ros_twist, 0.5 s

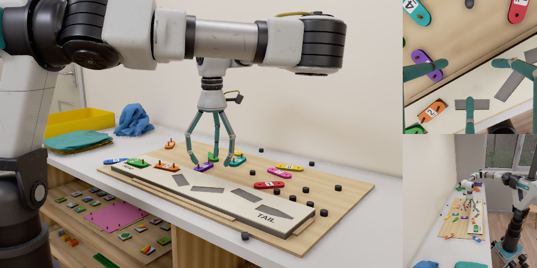R 385 -357 75, 0 1 -100, -100 6 0, 85, tips 0 -49 200, 42 25 199, -42 24 199. Base. Camera -555 -499 409, 95 17 -26, 17 -98 -2

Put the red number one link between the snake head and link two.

twist: {linear: {x: -0.045, y: -0.232, z: -0.039}, angular: {x: 0.00, y: 0.00, z: 0.50}}
gripper: {position: 0.086}
thumb: {thumb_x: 0.000, thumb_y: 0.000, thumb_z: 0.000}
index: {index_x: 0.000, index_y: 0.000, index_z: 0.000}
middle: {middle_x: 0.000, middle_y: 0.000, middle_z: 0.000}
cmd_vel: {linear: {x: 0.000, y: 0.000}, angular: {z: 0.000}}
